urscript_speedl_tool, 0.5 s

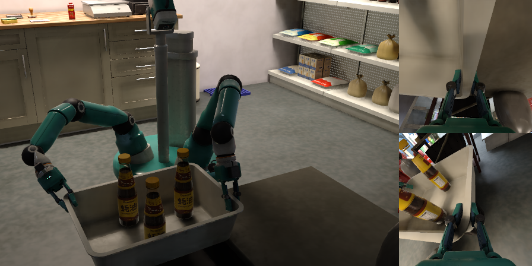R -400 727 1138, 66 43 -61, -75 42 -51, 18. L 113 733 1149, 16 92 -37, 88 4 48, 18. Camera 863, 0 39 92, 100 -1 0

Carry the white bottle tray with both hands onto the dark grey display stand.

speedl(in_tool([-0.053, -0.166, 0.069, 0.03, -0.01, -0.02]), a=5) # right
rq_move(255) # right
speedl(in_tool([0.005, 0.194, -0.004, -0.02, 0.01, -0.02]), a=5) # left
rq_move(255) # left
